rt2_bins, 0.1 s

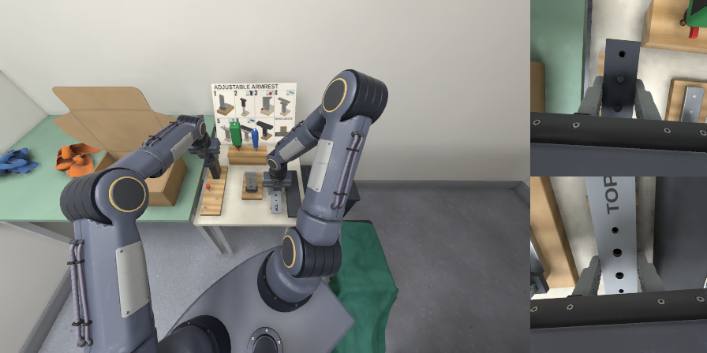R 347 -340 6, 0 0 -100, -60 -80 0, 43. L 594 -181 128, 27 -20 -94, -59 -80 0, 36. Base. Camera 32 -46 697, 48 -36 -80, -60 -80 0

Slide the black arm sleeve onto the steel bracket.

0 128 128 128 128 128 128 179 128 128 128 128 128 128 198 128 128 128
